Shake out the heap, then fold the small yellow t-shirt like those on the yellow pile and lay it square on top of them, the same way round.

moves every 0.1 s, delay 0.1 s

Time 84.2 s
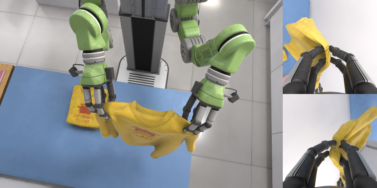C572 R472650288508557418538574556000t520510638i518519652m482506647r482493649e459683372 L536650277465557425516425436000t518502647i518487648m482493649r482506646e552683358

hold
hold
L500498503
hold
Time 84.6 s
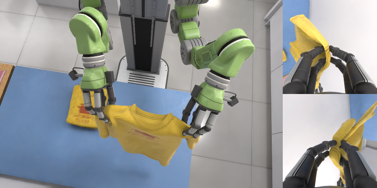C572 R472651286508558419538574556000t520510638i518519652m482506647r482493649e459683371 L536651275465557426516426435000t518502647i518487648m482493649r482506646e552683358

hold
Rt499510496
R499500501 L499499501
R499500501 L499500501
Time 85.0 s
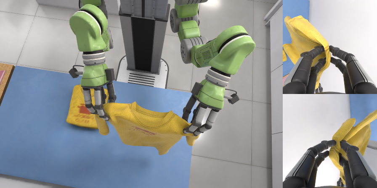C572 R472651287508557419538574556000t520509639i518518652m482506647r482493649e459683372 L536651276465557425516425435000t518502647i518487648m482493649r482506646e552683358

hold
hold
hold
Rr500539474
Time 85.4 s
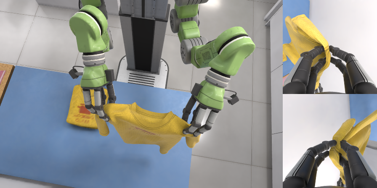C572 R472651287508558419538574556000t520510638i518519652m482506647r482493649e459683372 L536651276465557426516425435000t518502647i518487648m482493649r482506646e552683358

hold
hold
hold
hold
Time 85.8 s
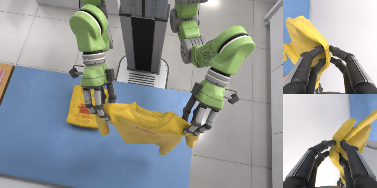C572 R472651287508558419538574556000t520509639i518518652m482506647r482493649e459683372 L536651276465557426516425435000t518502647i518487648m482493649r482506646e552683358

hold
hold
hold
B499500500
B493500500
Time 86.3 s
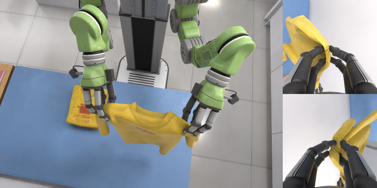C572 R472651287508558419538574556000t520510639i518519652m482506647r482493649e459683372 L536651276465557426516425435000t518502647i518487648m482493649r482506646e552683358

B483500500
B472500500
B462500500
R501496509 B452500500
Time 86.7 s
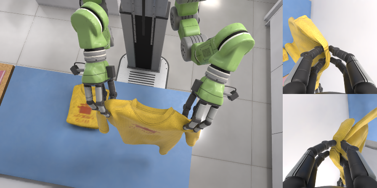C572 R474651294508558419538574556000t520509639i518518652m482506647r482493649e462683383 L537652283465557426516426435000t518502647i518487648m482493649r482506646e554683370

B445500500
B439500500
B436500501
B434500501
